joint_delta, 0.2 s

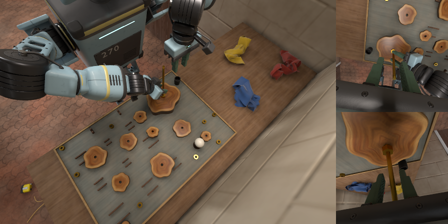R joints 141 17 -132 118 -38 12 141, 384 42 135, -1 65 -76, -100 -2 0, 30. L joints 154 16 -115 86 -45 87 58, 449 67 344, 0 0 -100, -1 -100 0, 34. Torso joints 475. Base. Camera 706 -228 794, -29 29 -91, 64 76 4

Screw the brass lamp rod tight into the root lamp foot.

R513527505510502521495501 L503518546581491488578494 B500500500
